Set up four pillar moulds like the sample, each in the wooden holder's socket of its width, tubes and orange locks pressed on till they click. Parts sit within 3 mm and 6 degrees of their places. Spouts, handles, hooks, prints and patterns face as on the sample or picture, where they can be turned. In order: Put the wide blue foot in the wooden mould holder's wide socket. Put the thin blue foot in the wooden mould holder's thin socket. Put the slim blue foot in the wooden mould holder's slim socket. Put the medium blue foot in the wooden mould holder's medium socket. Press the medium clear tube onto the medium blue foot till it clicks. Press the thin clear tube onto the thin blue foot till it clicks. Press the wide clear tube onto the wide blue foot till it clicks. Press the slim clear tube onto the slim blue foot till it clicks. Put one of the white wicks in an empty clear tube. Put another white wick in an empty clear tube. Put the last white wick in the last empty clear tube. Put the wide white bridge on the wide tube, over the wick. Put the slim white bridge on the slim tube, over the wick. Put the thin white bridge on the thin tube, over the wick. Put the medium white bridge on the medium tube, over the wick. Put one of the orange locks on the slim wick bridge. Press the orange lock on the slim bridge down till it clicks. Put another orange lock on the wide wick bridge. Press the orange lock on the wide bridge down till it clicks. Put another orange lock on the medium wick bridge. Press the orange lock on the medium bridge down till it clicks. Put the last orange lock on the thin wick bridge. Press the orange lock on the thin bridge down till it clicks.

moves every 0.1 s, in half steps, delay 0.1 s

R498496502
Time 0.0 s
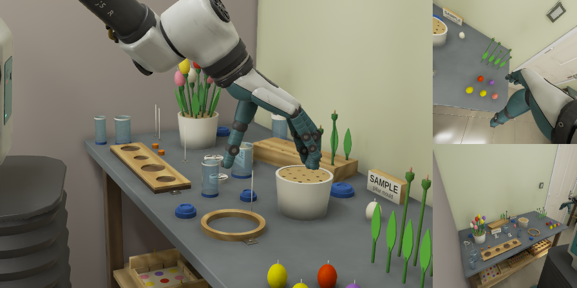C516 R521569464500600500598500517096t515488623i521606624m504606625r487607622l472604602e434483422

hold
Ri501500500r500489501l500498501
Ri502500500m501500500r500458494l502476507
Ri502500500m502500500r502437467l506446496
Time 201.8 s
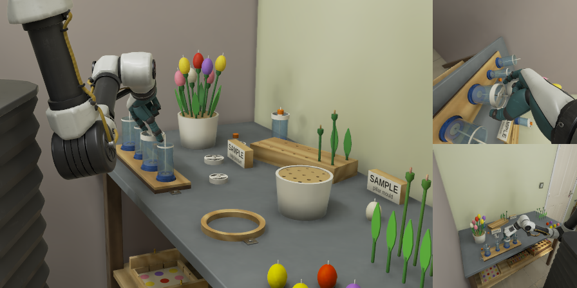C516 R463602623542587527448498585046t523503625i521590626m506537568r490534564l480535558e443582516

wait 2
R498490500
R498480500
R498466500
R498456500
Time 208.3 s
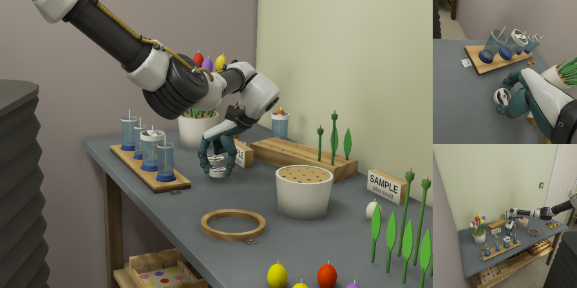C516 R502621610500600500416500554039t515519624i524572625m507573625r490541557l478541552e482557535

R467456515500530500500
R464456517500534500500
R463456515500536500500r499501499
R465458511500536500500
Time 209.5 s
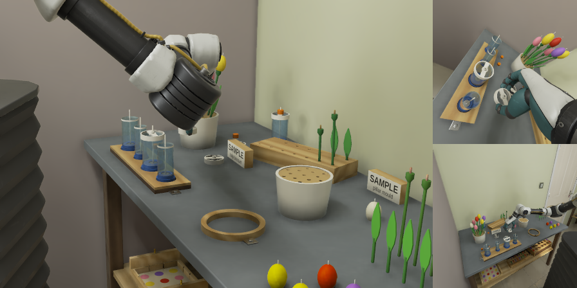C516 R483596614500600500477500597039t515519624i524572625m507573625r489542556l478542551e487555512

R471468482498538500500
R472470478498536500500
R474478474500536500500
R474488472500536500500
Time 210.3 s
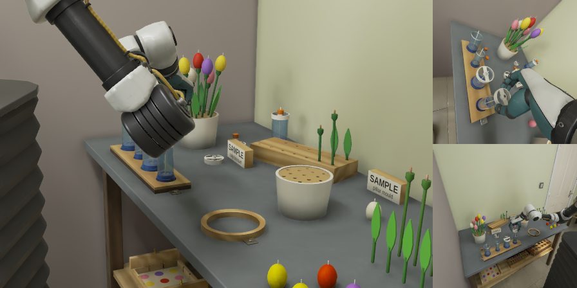C516 R473591603500600500528500596039t515519624i524572625m507573625r489542556l478542551e477565503

R495516494
Rt502512498i499494499r500501500
R498500500
hold
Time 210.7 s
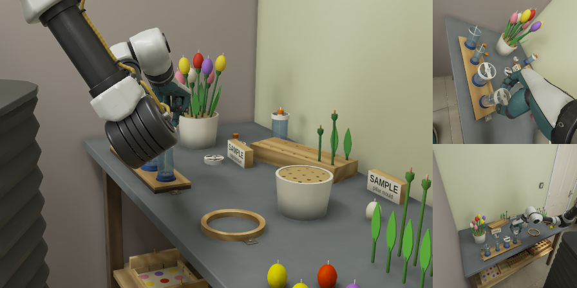C516 R472594601500600500533500594039t516519624i524571625m507573625r490543556l478542551e470569502

hold
hold
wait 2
R498498506
hold
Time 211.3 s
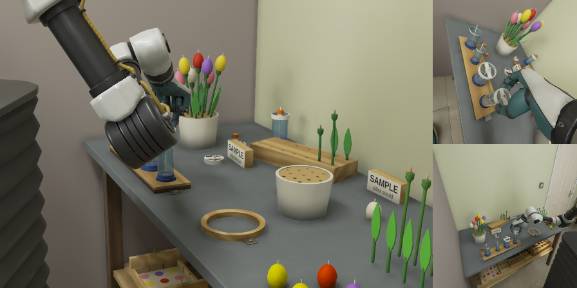C516 R472594601500600500533500595039t516519624i524571625m507573625r490543556l478542551e470570501

hold
R496498502
hold
R496500502
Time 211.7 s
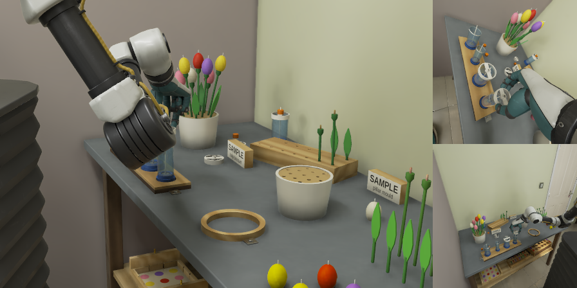C516 R472594602500600500533500595039t516519624i524571625m507573625r490543556l478542551e469570502

R496506504
R494512505
R494516505t500512499
R496518504
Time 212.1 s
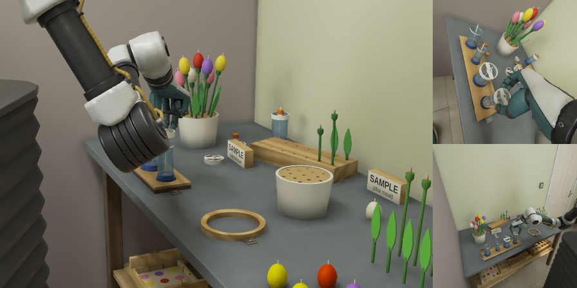C516 R471596602500600500533500595039t516519624i524571625m507573625r490543556l478542551e467572503

R498520502
R498518500
R498510500
hold
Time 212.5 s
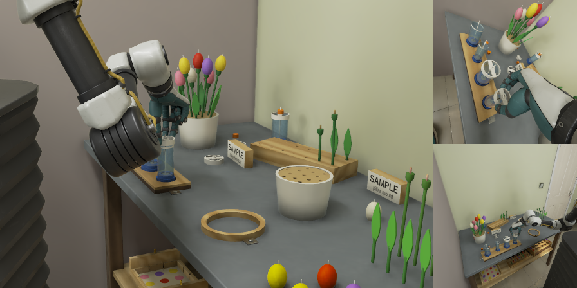C516 R471601602500600500533500595039t516519625i524571625m507573625r490543556l478542551e463574502

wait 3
R498502500
R498508500
R498510500
R498510502
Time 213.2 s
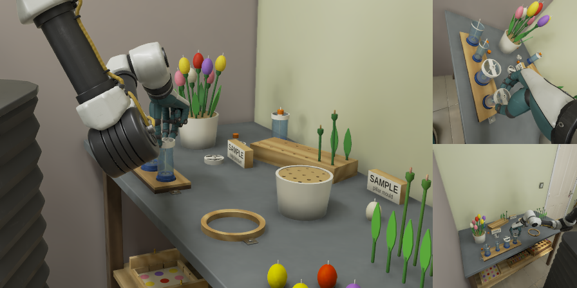C516 R471602602500600500533500595039t516519625i524571625m507573625r490543556l478542551e462574502

Rt499512498m500494499
hold
hold
Rt500509498i499496499m500495499
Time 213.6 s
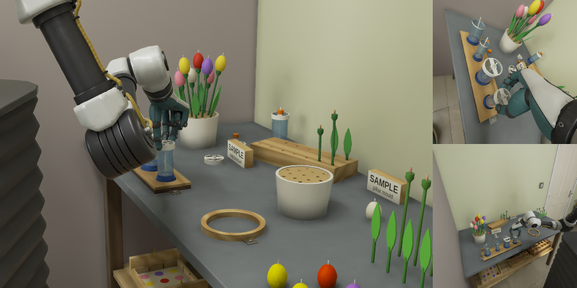C516 R471603602500600500533500595039t515519625i524571625m507573625r490543556l478542551e462575502

Rt500503500i500499500m500498500
Rt500499500i500501500m500501500
Rt500497500i500503500m500503500
R498500500t500495500i500505500m500505500
Rt500493500i500510500m500508500r500498503l501498502
Rt500496500i500507500m500506500r500497504l500499502
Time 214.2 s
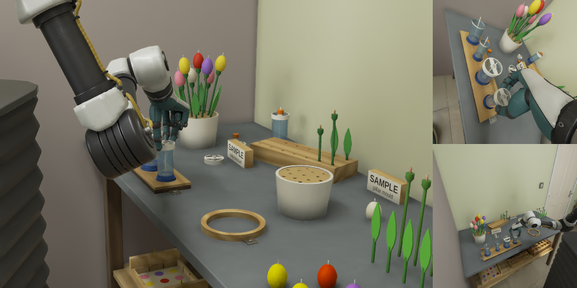C516 R471603602500600500533500595045t515515625i524574625m507576626r490543556l478542551e462575502

Rr500498507l501498505
Rt501501500l500500504
Rr500499503l500499502
R498496502r500500502l500500502
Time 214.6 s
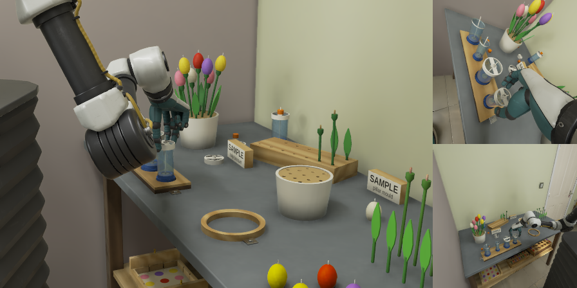C516 R471603602500600500533500595055t515511625i524581625m507582626r490540563l478540556e461575501

R498490502r500500502
R498480502
R498466502r500500502l501500502
R498454502
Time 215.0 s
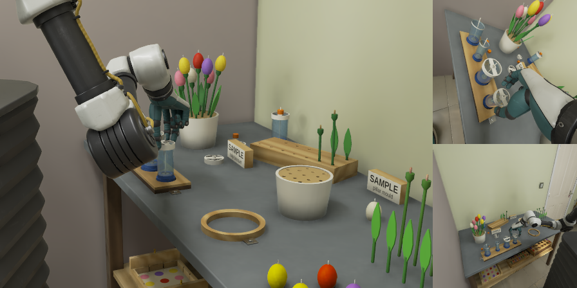C516 R471602602500600500533500595055t515512625i524581625m507582626r490540565l478540558e462574502

R498454500
R498462500
R498476502
hold
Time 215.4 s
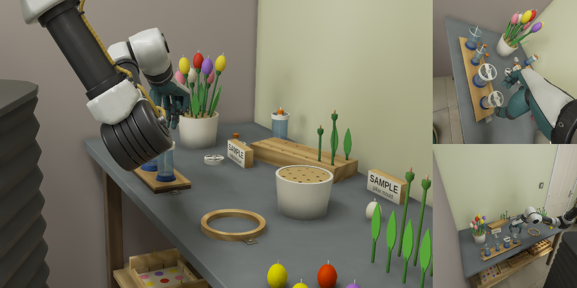C516 R471593602500600500533500595055t515512625i524581625m507582626r490540566l479539559e468571503

hold
hold
R507484517496494498500t500503500i500498500m500498500r500500499
R517472534494484496500t500508499i499496500m499496499r500500498l500500499
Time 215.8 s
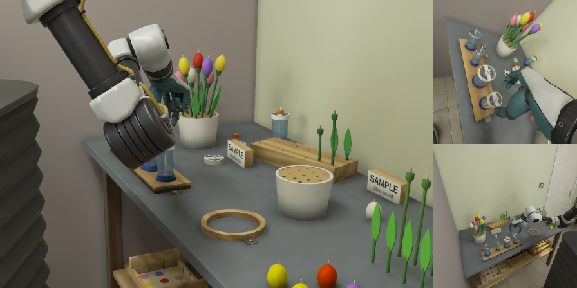C516 R471592602500600499532501595055t515512625i524581625m507582626r490540566l479539559e469571504

R532480553494476496500t500502500i500499500m500498500r500500499l500499500
R543498562496472498500r500500501
R558518557498468500500i500501500r500500501l500500501
R568534546500468500500
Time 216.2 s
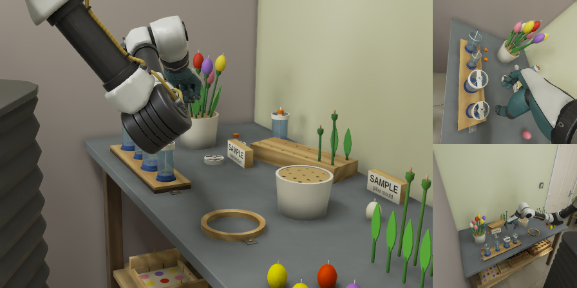C516 R479590613503600496515504599049t515515625i524580625m507580626r490540566l479539559e475567514

R578540526502470502500
R583540511502474502500
R588534499504480502500
R587530493504484502500
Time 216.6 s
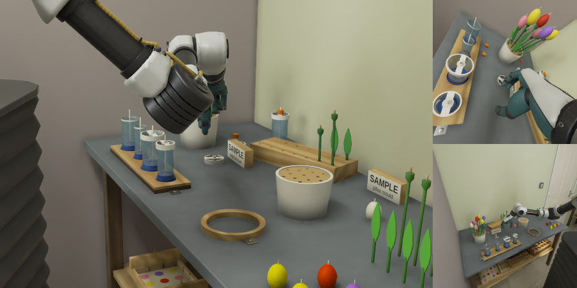C516 R497599618502600496494504600050t515515625i524580625m507580626r490540566l478539560e484558518

R589528489504488502500
R587526489504492502500
R571518490504498502500
R551512492504500500500
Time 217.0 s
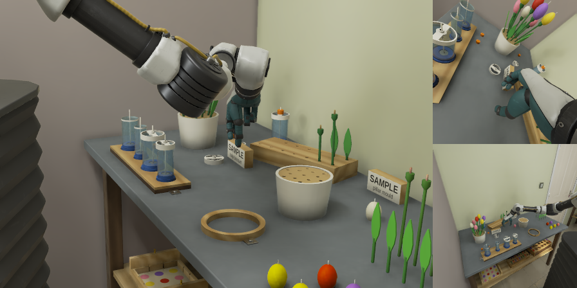C516 R516605616500600499486501599050t515515625i524580625m507580626r490540566l478539560e490551519

R526504496502500500500
hold
hold
hold
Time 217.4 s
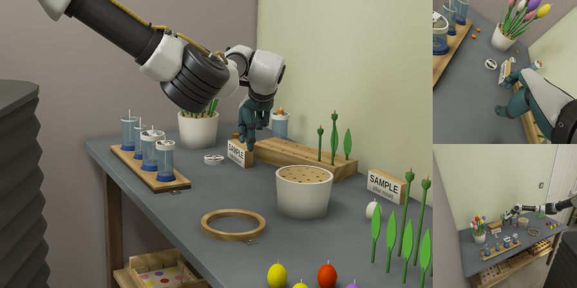C516 R521606616499600500486500599050t515515625i524580625m507580626r490540566l478539560e491550521

hold
hold
R498496498
R498496496
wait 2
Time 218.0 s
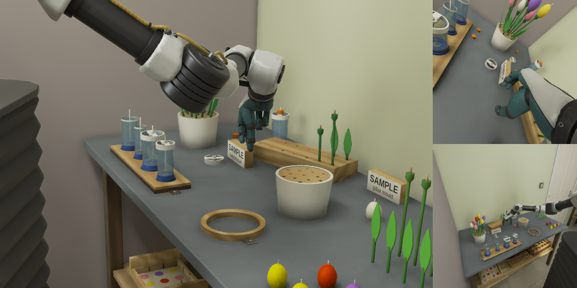C516 R521606616499600500486500599050t515515625i524580625m507580626r490540566l478539560e491550520

hold
B502497504
B509488515
B519476529
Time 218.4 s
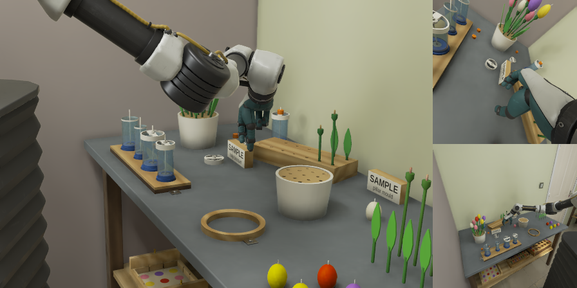C516 R521606616499600500486500599050t515515625i524580625m507580626r490540566l478539560e492549521

B527466542
B533459551
B535457554
B533460552
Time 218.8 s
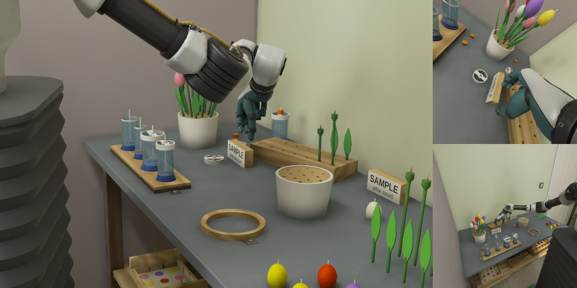C516 R522606642499600500474500597050t515515625i524580625m507580626r490540566l478539560e503550546

B528466544
B520475532
B510487517
hold
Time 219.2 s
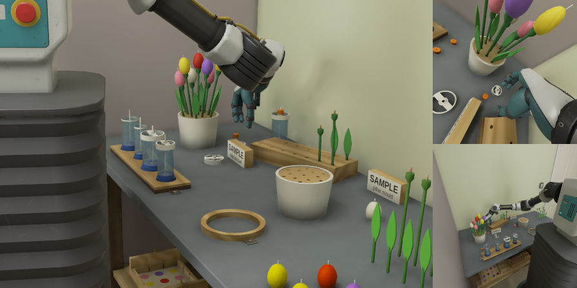C516 R520607673499600499461500592050t515515625i524580625m507580626r490540566l478539560e515549572

hold
hold
hold
hold
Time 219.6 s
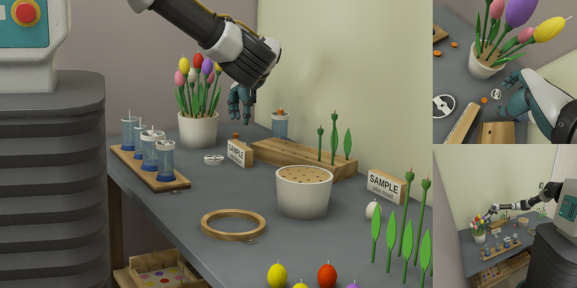C516 R518605673500600500460500592050t515515625i524580625m507580626r490540566l478539560e515549573

hold
hold
hold
hold
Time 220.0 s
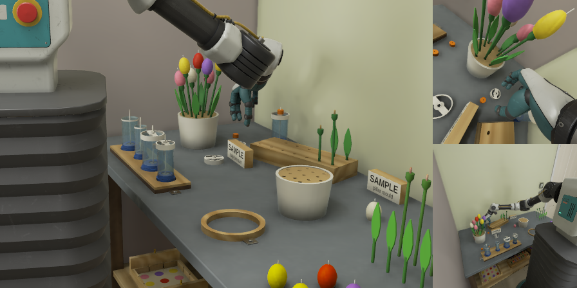C516 R519607674499600500461500592050t515515625i524580625m507580626r490540566l478539560e515549574

hold
R496502520500498500500
R493508540500496498500
R489514541500496498500
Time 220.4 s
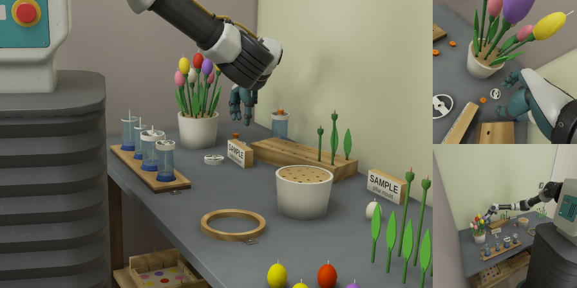C516 R519607675499600500460500592050t515515625i524580625m507580626r490540566l478539560e513550576

R492518529500496498500
R495512512
R496502502
hold
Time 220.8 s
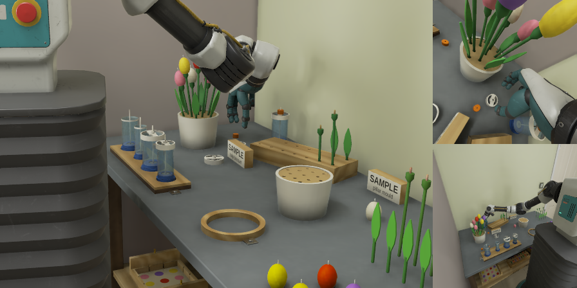C516 R517610682500600500458500591050t515515625i524580625m507580626r490540566l478539560e505554585

hold
hold
hold
R500512498
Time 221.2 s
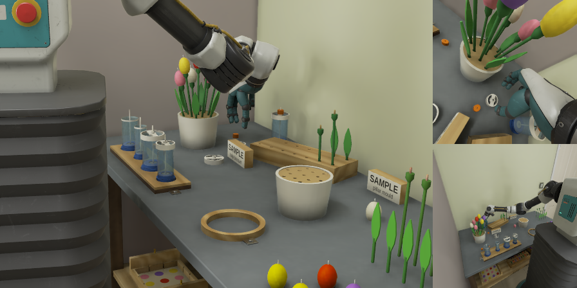C516 R517611682500600500458500591050t515515625i524580625m507580626r490540566l478539560e505554585

R500528496
R498538496
R498538498
R498538500
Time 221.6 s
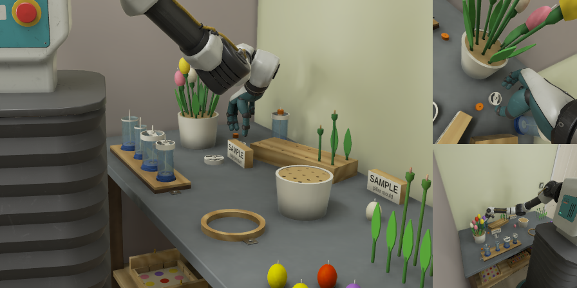C516 R518616682500600500458500591050t515515625i524580625m507580626r490540566l478539560e503555586

R498538498
R498530498
R498524498
R498510498
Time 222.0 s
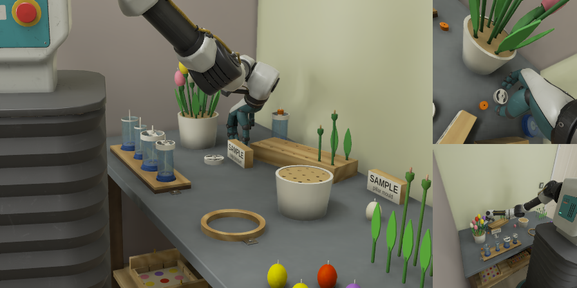C516 R518625682500600500458500591050t515515625i524580625m507580626r490540566l478539560e499557590

hold
hold
hold
hold
Rt500512500i500488500m500487500
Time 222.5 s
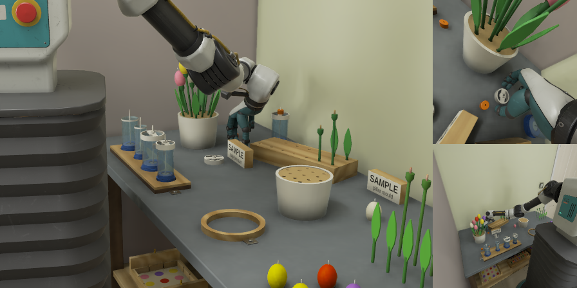C516 R518627682500600500458500591050t515515625i524580625m507580626r490540566l478539560e498557591

hold
Rt500512500i500487500m500487500
Rt500503499i500499499m499499499
Rt500508498i499498499m499498498r500501498l501500498
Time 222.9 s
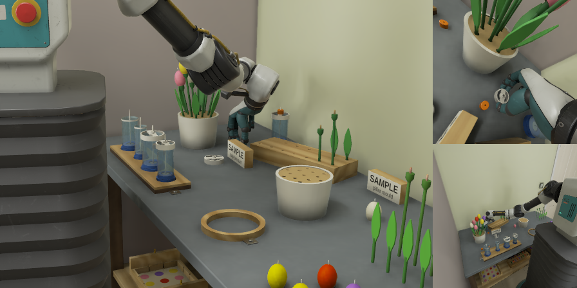C516 R518626682500600500458500591033t515522625i524569626m507569626r490540566l478539560e498557591

Rt501513496i499497498m499496497r500500497
Rt501512497i499495499m500495498r500500497l501500497
Rt501512498i500493499m500493499r500500497
Rr500500497l501500497
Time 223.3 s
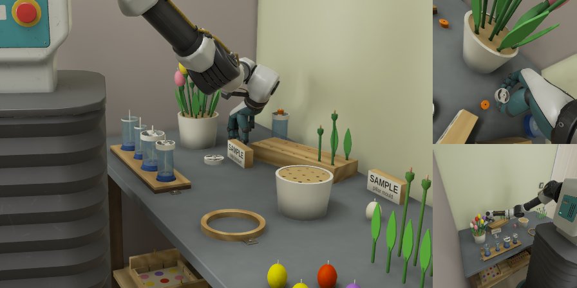C516 R518627682500600500458500591032t515524624i523571625m506570625r490540563l479539557e498557591

Rr500500497
Rt501512497i499494499m500494498r500500497l500500498
Rr500501497l500500498
R498488496
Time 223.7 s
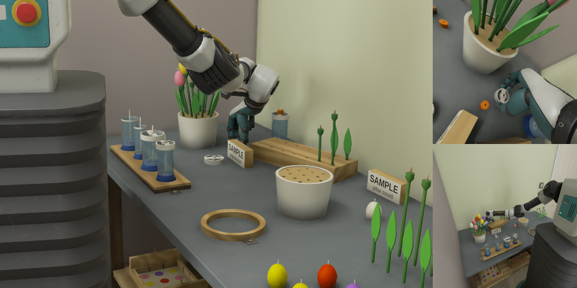C516 R518627682500600500458500591031t515523625i524570626m506570626r490540560l479539554e498557591

R498476496r500501498l500501498
R507458487498504500500
R518440471494506502500
R528432456492510501500r500501499l500501499
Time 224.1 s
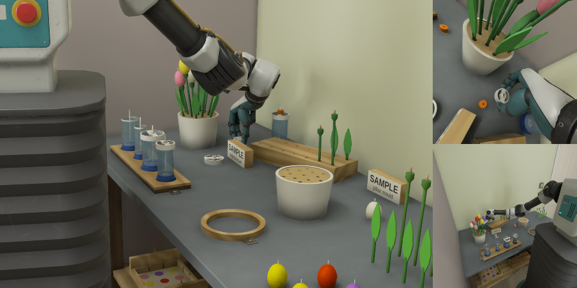C516 R519621680500600499459501591031t515523624i524570626m506570626r490541558l479540552e501557588

R532430446492512501500
R531440444492510497500
R522456454492506495500t500512498r499501499l500501499
R511474469494504496500
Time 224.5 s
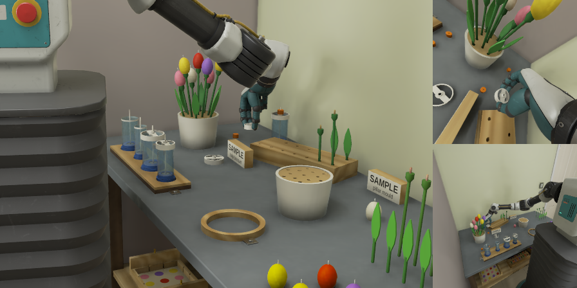C516 R526608669501600493466507594031t515523624i524570626m506570626r490542557l478541551e515549575

hold
hold
hold
hold
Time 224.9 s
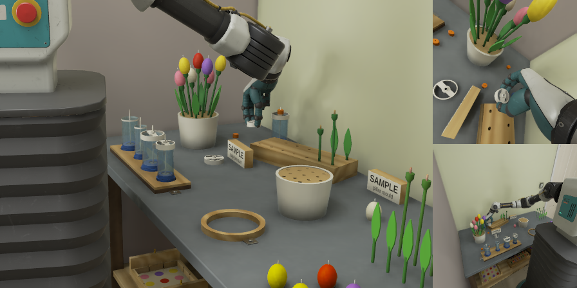C516 R527606667502600491467509594031t515523625i524570626m506570626r490542556l478542551e520545571

B497500502
B487502510
B473504520
B460506529
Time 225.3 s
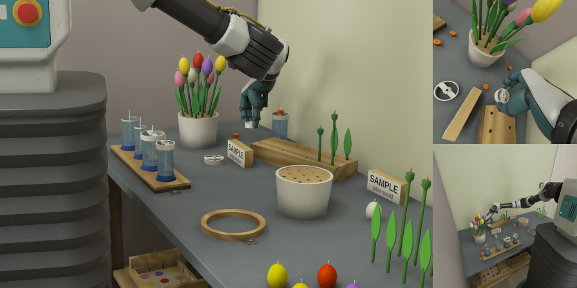C516 R524607667502600491465510593031t515523625i524570626m506570626r490542556l478542551e519545570

B450506535
R501492490 B443507540
B442507542
B442507542
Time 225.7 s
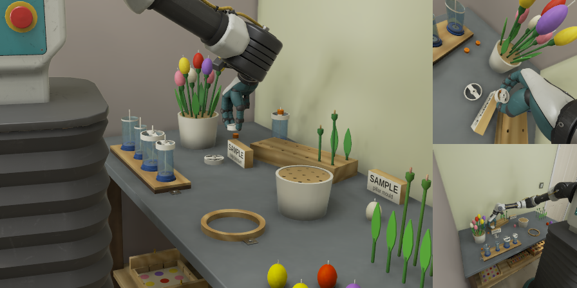C516 R512606654503600492455509589031t515523625i524570626m506570626r490542556l478542551e518544560

B447507539
B456506533
B468504524
B480502515
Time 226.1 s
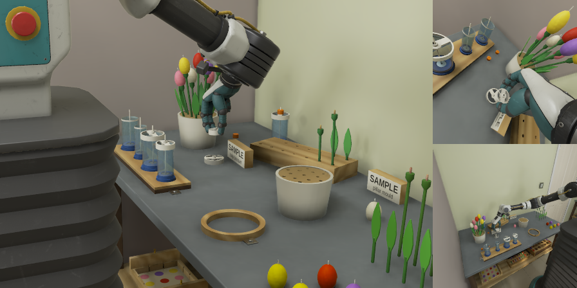C516 R500606643504600492446509583031t515523625i524570626m506570626r490542556l478542551e515545550

hold
hold
hold
hold
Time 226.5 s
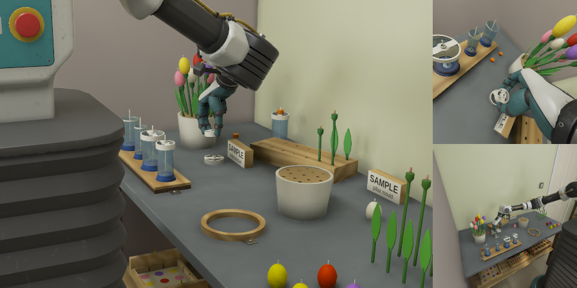C516 R498607643504600492444509583031t515523625i524570626m506570626r490542556l478542551e514545548

hold
hold
hold
hold
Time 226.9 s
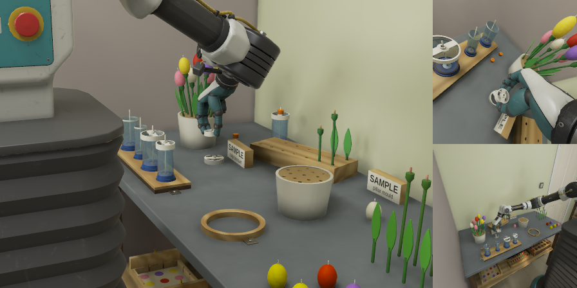C516 R498606642504600492444509582031t515523625i524570626m506570626r490542556l478542551e515545548

hold
R486494501
R472488502502502498500
R452478504502506496500
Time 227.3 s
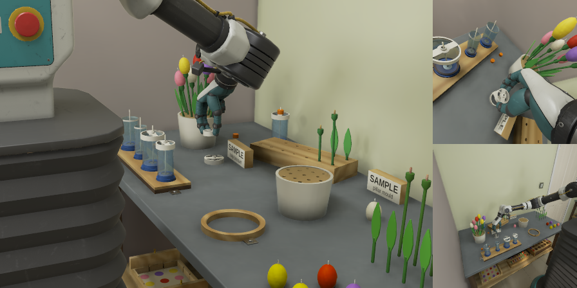C516 R497606642504600492444509583031t515523625i524570626m506570626r490542556l478542551e515545548

R434474503504508496500
R420468501506512497500
R418466499506514497500
R418464497504518498500
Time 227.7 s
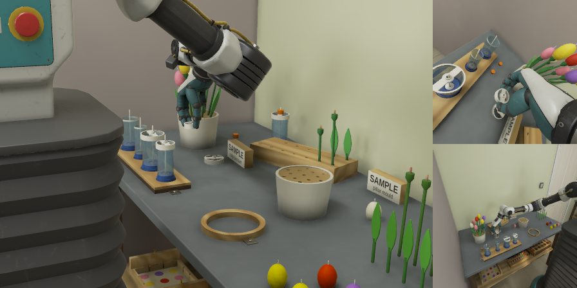C516 R483601643507600495451507587031t515523625i524570626m506570626r490542556l478542551e511550547

R418464495504520500500
R418462495504524502500
R420464495504526504500
R422476494503524506500
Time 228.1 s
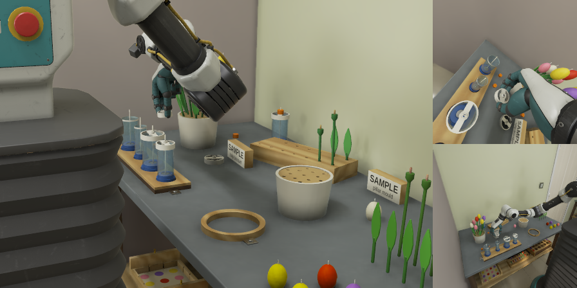C516 R468594643506600497463505593031t515523625i524570626m506570626r490542556l478542551e500560548

R428490494503520506500
R448508496504514504500
R470516498504506502500
R488512497
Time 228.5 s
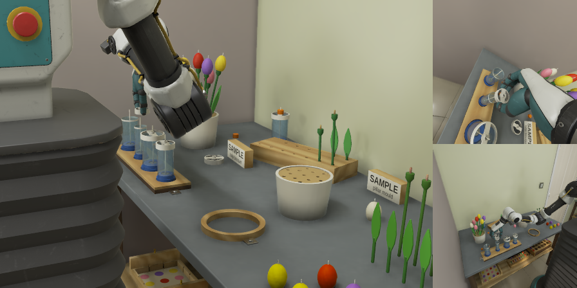C516 R453593642501600499478501597031t515523625i524570626m506570626r490542556l478542551e484570548

hold
hold
R498498498
hold
hold
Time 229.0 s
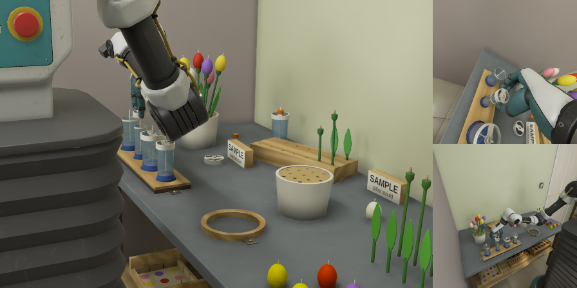C516 R452594642501600500478500597031t515523625i524570626m506570626r490542556l478542551e482571547

hold
R498506498
R498514498
R498518498
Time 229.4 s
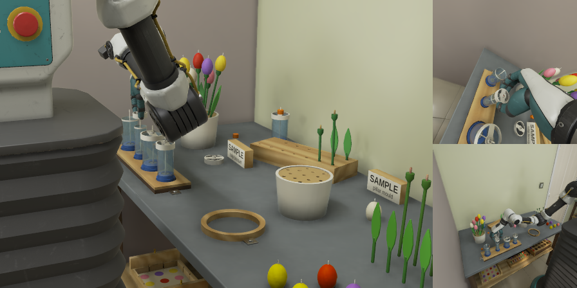C516 R452596642501600500478500597031t515523625i524570626m506570626r490542556l478542551e482571546

R498516498
R498516498
R498514498t502512497i498493498m501495498r500501500
hold
